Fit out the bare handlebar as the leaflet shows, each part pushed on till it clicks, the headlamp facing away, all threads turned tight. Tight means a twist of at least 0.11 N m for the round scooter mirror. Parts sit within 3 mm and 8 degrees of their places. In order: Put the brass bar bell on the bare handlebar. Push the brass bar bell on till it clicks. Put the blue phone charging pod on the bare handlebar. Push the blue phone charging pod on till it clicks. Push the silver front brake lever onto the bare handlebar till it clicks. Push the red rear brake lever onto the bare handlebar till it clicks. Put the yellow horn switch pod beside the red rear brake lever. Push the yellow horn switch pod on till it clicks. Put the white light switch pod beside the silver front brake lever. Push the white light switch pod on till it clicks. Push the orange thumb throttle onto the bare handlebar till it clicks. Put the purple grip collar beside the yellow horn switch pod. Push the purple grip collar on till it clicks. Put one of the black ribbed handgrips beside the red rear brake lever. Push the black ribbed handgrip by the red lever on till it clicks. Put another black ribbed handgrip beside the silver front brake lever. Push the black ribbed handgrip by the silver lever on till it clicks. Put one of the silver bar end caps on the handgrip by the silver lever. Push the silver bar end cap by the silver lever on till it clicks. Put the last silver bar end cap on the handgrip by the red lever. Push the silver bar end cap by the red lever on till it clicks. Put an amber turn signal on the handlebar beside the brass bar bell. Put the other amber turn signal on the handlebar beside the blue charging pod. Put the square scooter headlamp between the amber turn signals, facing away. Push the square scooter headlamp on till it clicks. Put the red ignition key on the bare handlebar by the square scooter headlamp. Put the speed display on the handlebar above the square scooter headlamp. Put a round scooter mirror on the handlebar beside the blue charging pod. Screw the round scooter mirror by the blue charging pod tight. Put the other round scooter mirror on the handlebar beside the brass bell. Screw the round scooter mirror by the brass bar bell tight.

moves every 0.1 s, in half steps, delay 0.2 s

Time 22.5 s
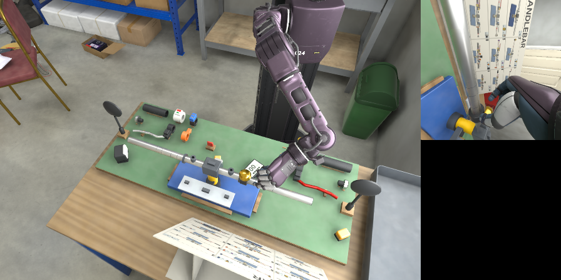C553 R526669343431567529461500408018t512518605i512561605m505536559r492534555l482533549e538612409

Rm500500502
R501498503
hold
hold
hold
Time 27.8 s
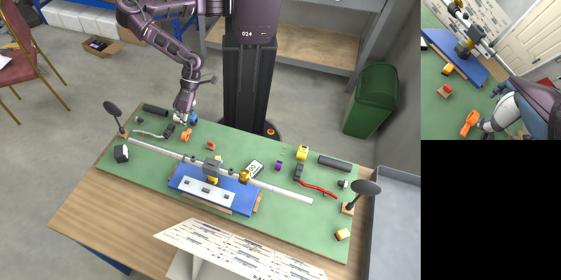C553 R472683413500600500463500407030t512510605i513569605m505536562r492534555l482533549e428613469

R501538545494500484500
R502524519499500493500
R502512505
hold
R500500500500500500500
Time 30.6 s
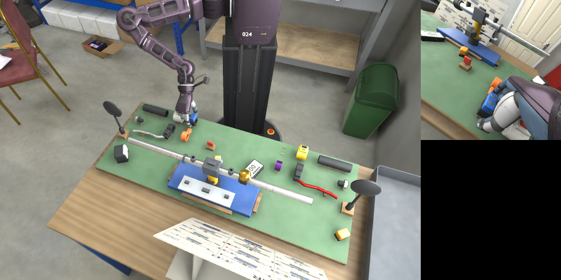C553 R473705429522597491462500408030t512510605i513569605m505536562r492534555l483532550e422632487

Rt500504500i500495500
Rt500504500i500495500
Rt500504500i500495500
Rt500501500i500499500
R502496501t501509498i501492498l500501499
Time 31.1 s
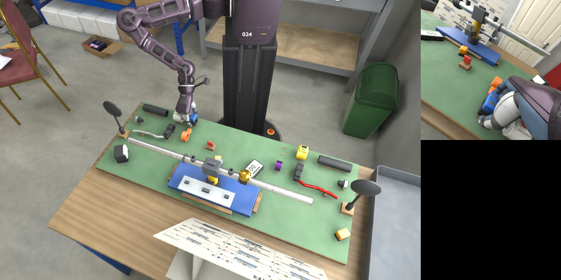C553 R473706429522597491461500408021t512516605i513562605m505536562r492534555l483532550e422632486

R498484499t502517496i502484496m500500498r500500498l500500498
R494470495t502521494i503479494m500500497
R482462487r500500497l500500498
R465460475t501514497i502485497m500500497l501500498
R441460461t500509498i500490498m500500497r500500498
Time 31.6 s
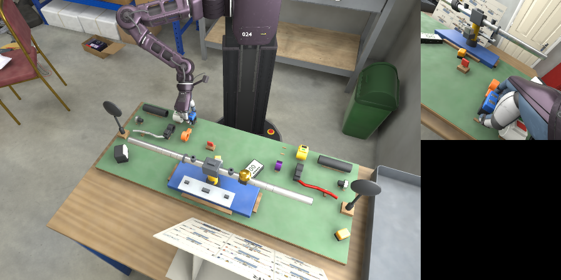C553 R472701428522597491461500408018t513518604i513561605m505536559r492533553l482533548e421630490

R422460450r500500498l501500498
R412460447m500500497r500500498l500500498
R408460447r500500498l500500498
R408462452
R406460451t501512498i502488497m500501498r499501498l500501498
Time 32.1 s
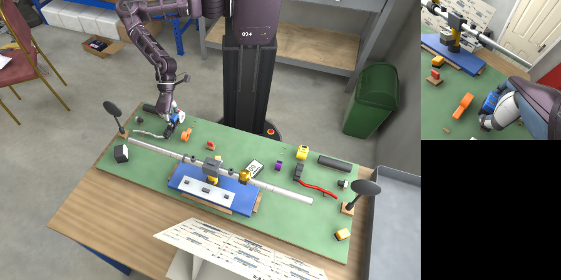C553 R452691416522597491461500408019t512517604i512561605m505536555r492533550l483533545e420628498

R408460452t501514498i502485497
R410462446t501516497i502484496
R415466440t502519495i503482495m500501499r500501499l500501499
R422466430t502521494i503480494
R438470431t502522494i503479494r500501499
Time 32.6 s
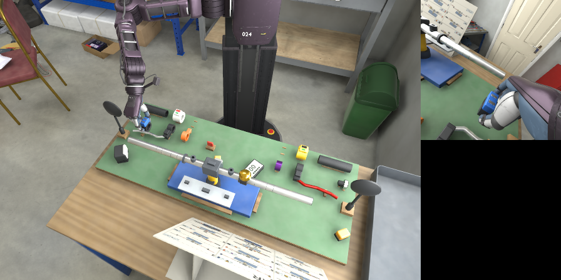C553 R429682403523597491461500408019t512517605i512560605m505538553r492534548l482534543e420626494

R455476437r500501499
R478484452499500502500l500501500
R498492468
R505496485t501518496i502482495r500501500
Rt501511498i502488498
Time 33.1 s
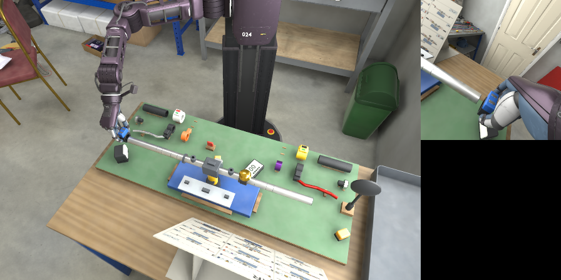C553 R419677389523597491461500408019t512517604i513560605m505538553r492535547l482535543e423624481

Rt501509498i502490498
hold
Ri501490498
hold
hold
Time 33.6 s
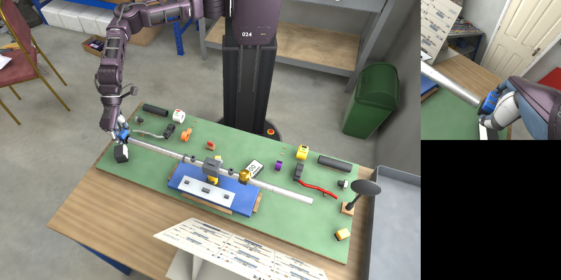C553 R419677388522597490461500408020t512517604i513560605m505538553r492536547l482535543e423624480

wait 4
R505496503498502499500
R508496502496502498500
R511498501
R509500500
R510500498
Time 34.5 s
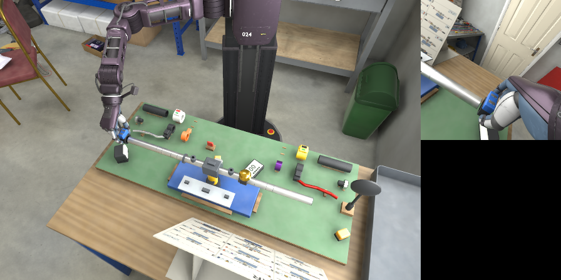C553 R420677388523597489460499408020t512517604i513560605m505538553r492536547l482535543e423624481

R510498498
R510498498
R510498498
R510498498
hold
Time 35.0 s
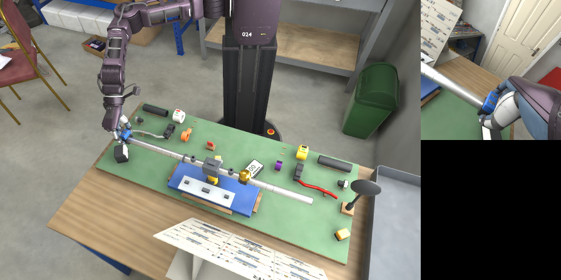C553 R422677387523597489460499408020t512517604i513560605m505538553r492536547l482535543e423624480

hold
hold
hold
R527498490
R553498481e508492477
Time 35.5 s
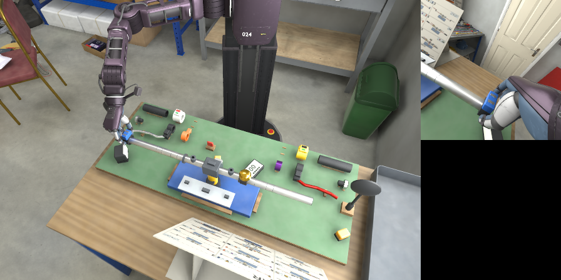C553 R422677387523597489460499408020t512517604i513560605m505538553r492536547l482535543e423624480

R576498470e512488466
R587498466
R593498462
R593498462
R593498462
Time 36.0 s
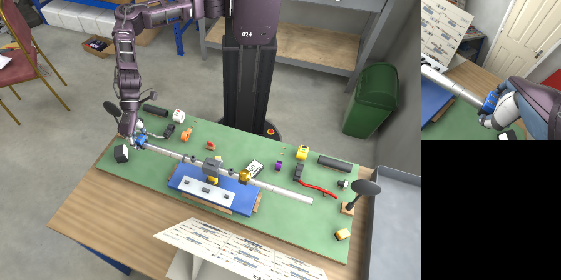C553 R440677380523597489460499408020t513517604i513561605m505538553r492536547l482535543e426622472

R592498464
R590498465
R584498467e534494447
R567498474e529494456
R551498482e523494469
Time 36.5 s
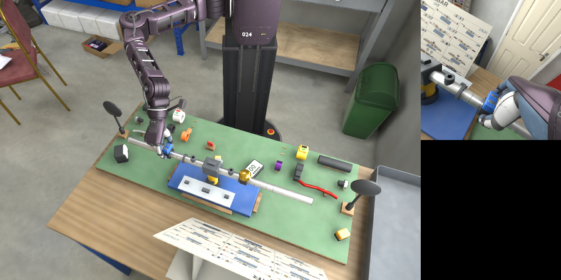C553 R462677370523597489460499408020t513517604i513561605m505538553r492536547l482535543e434622458

R528498493
hold
hold
Rt502511498i501487497
R504498502t502509499i501489498
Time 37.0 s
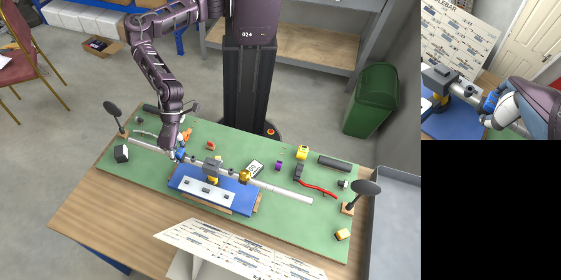C553 R468677368523597489460499408020t512517604i513561605m505538553r492536547l482535543e437621454

Rt501505500i501495499
Rt499500500i501500500
Rt500498500i500502500
Rt500496500i500504500
Rt501494500i500506500m500499502r500500501l500500501
Rt500496500m500500505r500500503l500498504
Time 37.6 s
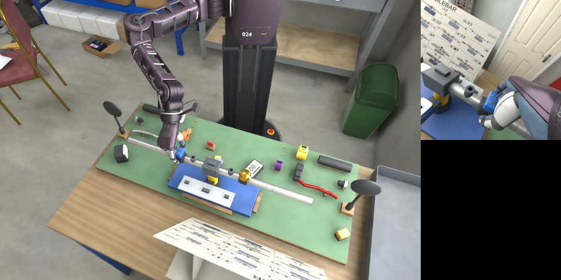C553 R468677368523597489460499408023t512515604i513564605m505538553r492536547l482535543e437621454

Rt500498500i500502500m500500505r500499503l500499503
Rm500500505r500498505l501498504
R493500506m500499504r500499503l501499503
R479502512502498501500m500499504r500500503
R474504512504498502500r500500502
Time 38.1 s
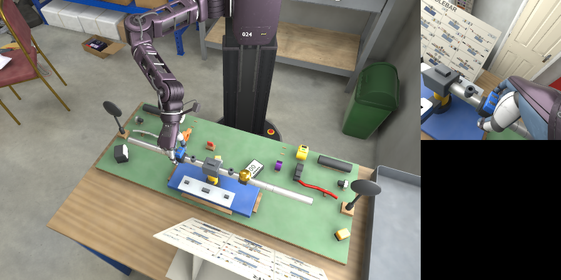C553 R468677368523597489460499408029t512511605i513568606m505537559r492534552l482533548e437621454

R485502508m500500502l500500502
Rr500500501
Rr500500501l500500501
hold
Rt500506500i500494500r500499501
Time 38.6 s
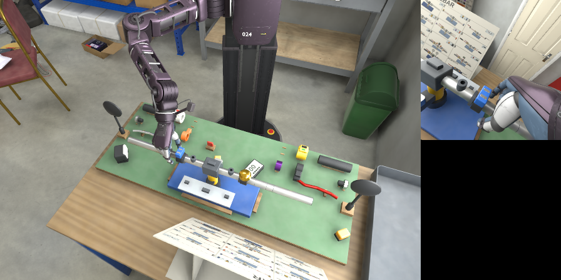C553 R464678369522597491461500408029t512511605i513568606m505537562r492535554l482533550e436621456

Rt500512500i500488500
R504498502t500503500i500496500
Rt501507499i501494499m500500499r500500499l500500499
Rt500504500i500496500m500499500r499500500l500499500
Rt500504500m500499500l500499500
Rt500499500i499500500m500500501r500500501l500500501
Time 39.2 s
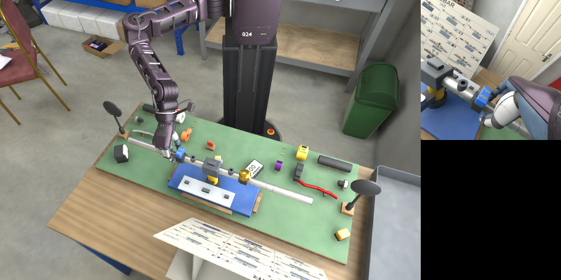C553 R464678369522597491461500408016t513520604i513559605m505537562r492534555l482533550e436621456

Rt500505499i500494499m500501499r500500499l500501499
Rt500501500i500499500m500501500r501500500l500501500
Ri500499500
R504498502r500500501
R504498500
R507498499500502500500
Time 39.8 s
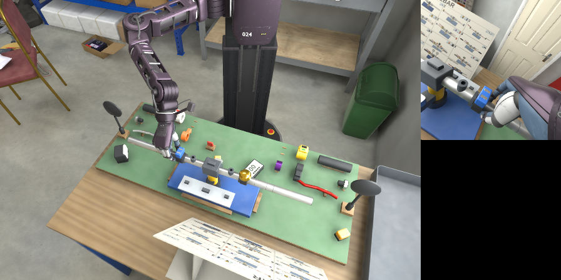C553 R464677369522597491461500408011t513523604i513556606m505537562r492534555l482533550e436621456

R518498495500516500500
R528498491500526500500
R536498488500514500500
R542500487498498499500
R539500488498510499500t507500501
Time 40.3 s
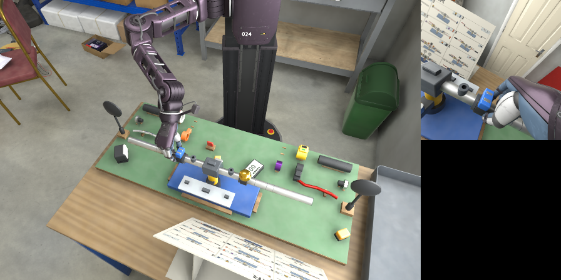C553 R466677368521597488451500413011t507523604i512556605m505537562r492534556l482533550e438621453

R534500489498528499500t509500501
R532500489498516499500i501496499
R529500490498488499500e504494495
R527498489499480497500t515499501i501495499e499492502
R527498489499486497500t513499501i501494499e500498500
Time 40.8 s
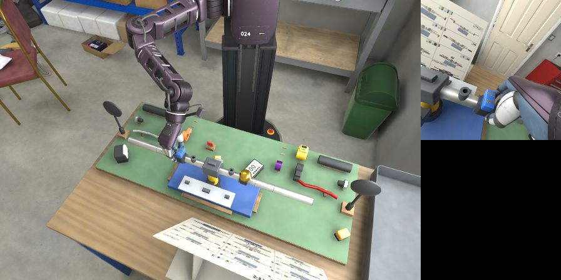C553 R467677368518597486441499419011t504524603i512559606m505537562r492534556l482533550e440621450

R516500494499490497500t515499501i502493499
R504500500499488497500t516499501
R504498500t517499500
R507498499t517499500i501494499
Rt517500500
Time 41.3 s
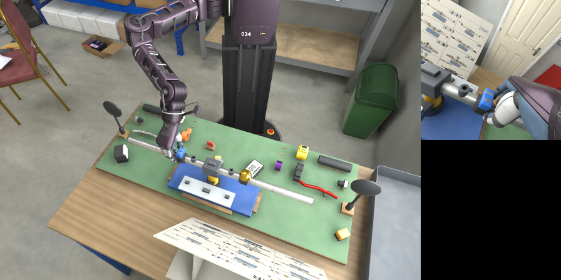C553 R466678368520597488449500414011t508523604i513556605m505537562r492534556l482533550e439621452

Rt517501500
hold
R511496501498492499500t517488499i500510500
R502494501500480500500t519472498i501526500
R497482505500476500500t519466496i501531499
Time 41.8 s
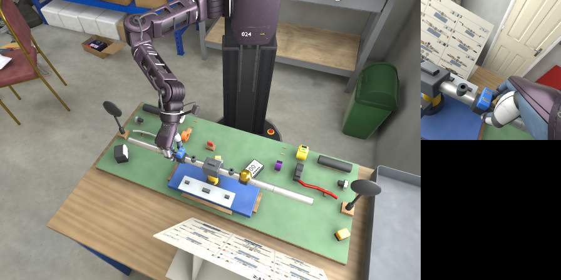C553 R465678369521597488452500412013t512521604i513556605m505537562r492534556l482533550e438621454

R489468508t501479498i500519499
R486462516t489496501i499505500
R487466523497500501500t486504502
R489472537496500503500
R490482553496500505500t494503500i500499500
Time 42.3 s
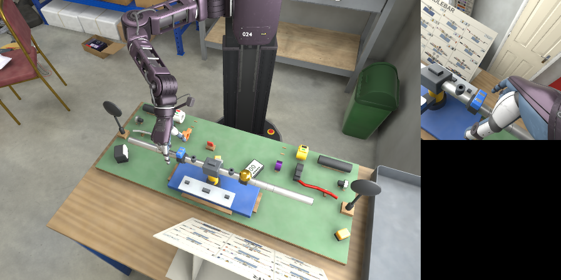C553 R463671371522597490461499408054t519493604i513583605m505537562r492534556l482533550e434619458

R485496573495500506500
R481514591494500508500
R478532602490500511500
R474546607490500513500
R471554608490502513500
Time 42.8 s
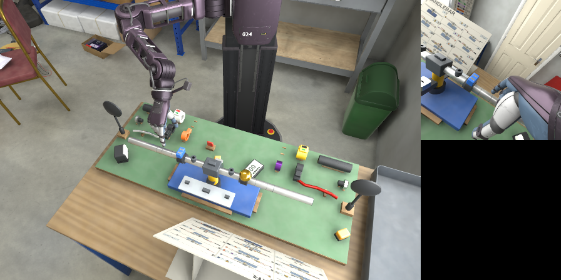C553 R458672389515598484461491408050t513496604i513582605m505537562r492534556l482533550e425622475

R471560608490502511500
R476558602491500509500
R480552588494500508500
R485546568495500506500
R491540542
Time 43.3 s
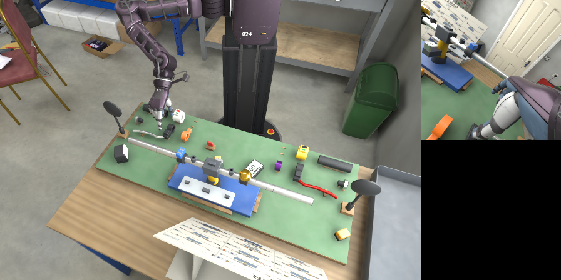C553 R451685413507597476462480410051t513496604i513582605m505537562r492534556l482533550e420627496

R497530521499500502500
R498516508
hold
hold
hold
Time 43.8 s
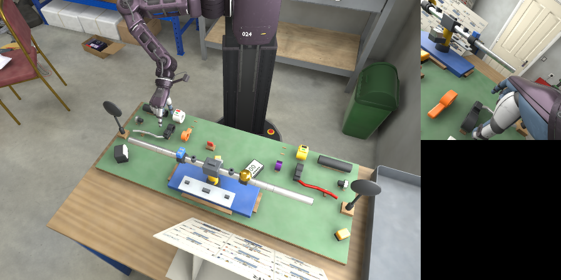C553 R449692421505596474462478410051t513496604i513582605m505537562r492534556l482533550e420628504

hold
hold
R501500498
R502500496
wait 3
R503526495
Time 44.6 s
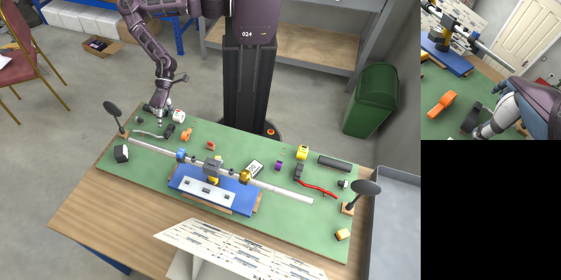C553 R449692420505596474462478410051t513496604i513582605m505537562r492534556l482533550e420628504

R504552491
R504562491
R503550493
R504530497
R502512501
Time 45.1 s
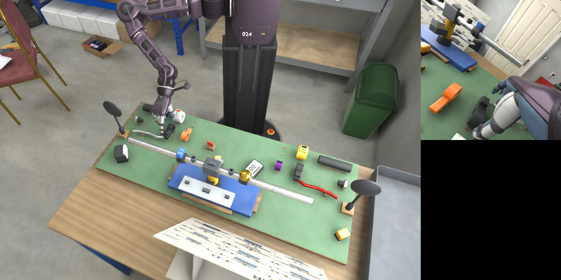C553 R449701419505596474462478410051t513496604i513582605m505537562r492534556l482533550e420630498

hold
hold
hold
R503502499t500507500i500495500
hold
Rt500506500i500496500
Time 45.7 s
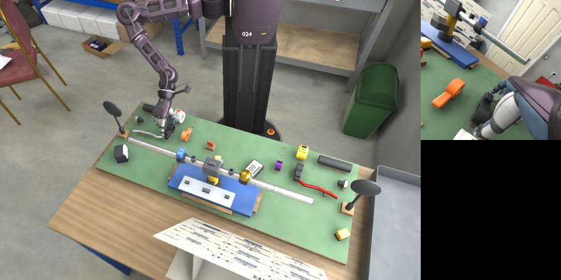C553 R449704419505596474462478410050t513497604i513582605m505537562r492534556l482533550e420631496

Rt500506500i500496500
Rt500506500i500496500
Rt500501500i500499500
Rt500508500i500493500m500500499r500500499l501500499
Rt501516500i501484500m500500497r500500497l501500498
Rt501523498i501478499
R502496501m500500497l500500498
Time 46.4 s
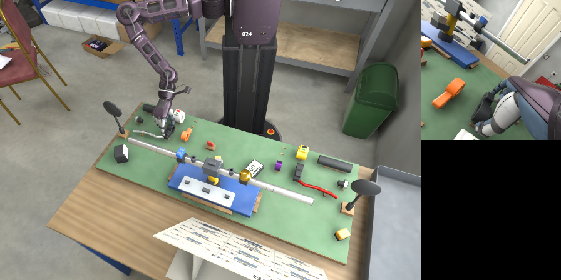C553 R449705419505596474462478410039t513505604i513575605m505537562r492534555l482533550e421631495

R502478501t501522497i501478498m500500497r500500498l500500498
R501456498i502478498r500500498
R497444492m500500497r500500498l500500498
R488444483
R472440465m500500498r500500498l500501498
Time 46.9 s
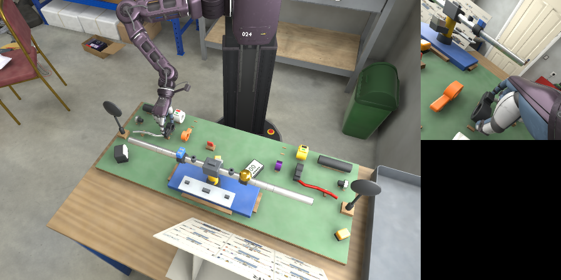C553 R449699418505596474462478410037t513506604i512574605m505537557r492533552l482533547e420629499

R455434450m500500498r500500498
R443428448
R435424456m500501498r500501498l500501498
R428422466
R427426472
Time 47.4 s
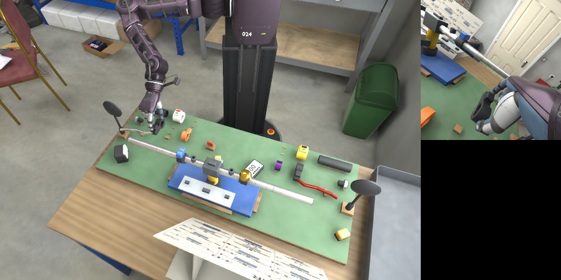C553 R439683409505597474462478410037t512506604i513574605m505537554r492533549l482534544e420627501

R435444474499500502500
R447466471r500501499
R456488462
R461504451
R470522442
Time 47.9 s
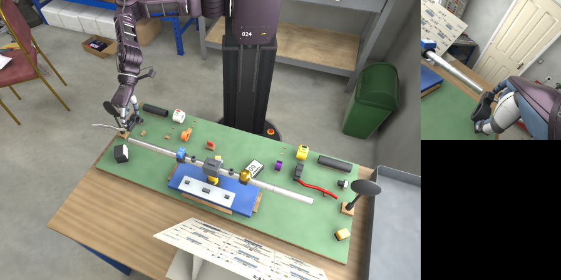C553 R422669401505596474462478410037t512506604i513574605m505538553r492535547l482535543e420626499

R479530437
R496526447
R508516464
R512506484
hold
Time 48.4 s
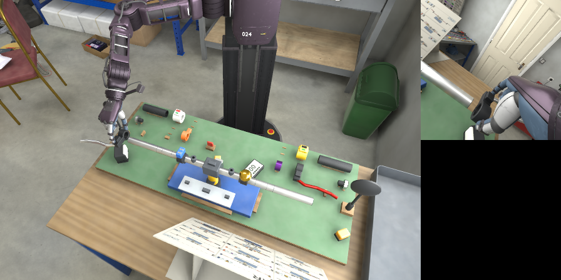C553 R417675387505597474462478410037t512506604i513574605m505538553r492535547l482535543e422627485

hold
hold
hold
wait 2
R503498504
hold
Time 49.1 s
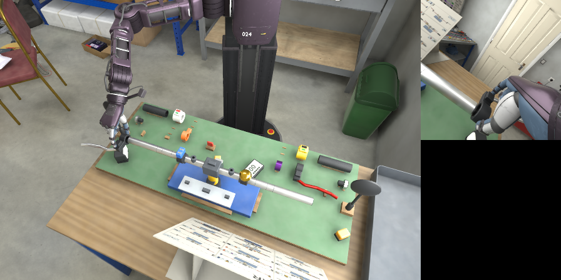C553 R418675386504596474462478410037t512506604i513574605m505538553r492535547l482535543e422627485

hold
hold
R506498501508502511500
R509498500514504518500
R512496499510504516500
R509498500506502507500
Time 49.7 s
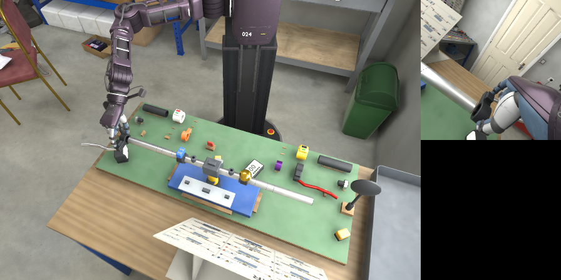C553 R418676386502597476462478410037t512506604i513574605m505538553r492535547l482535543e422627484

R506498501
R506498501
R510498498t502523497r499501500
R511498496
R510498498
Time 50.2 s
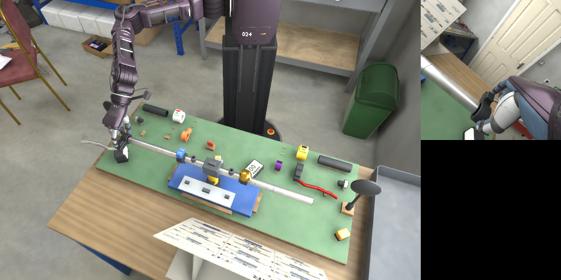C553 R419675386495598481462481409037t512506604i513574605m505538553r492535547l482535543e423626482

R510498498
hold
hold
R504498502
hold
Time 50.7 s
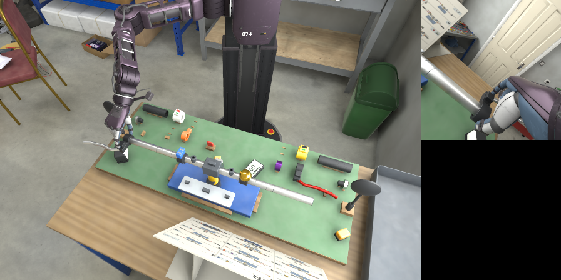C553 R421675385495598481462481409037t513506604i513574605m505538553r491536547l482535543e423626481

hold
R531498490497500501500t501521498i501480499
R559498477t501519498i501482499
R587498466496500503500t501517498i501483499
R598498462496500503500t501515499i501484500
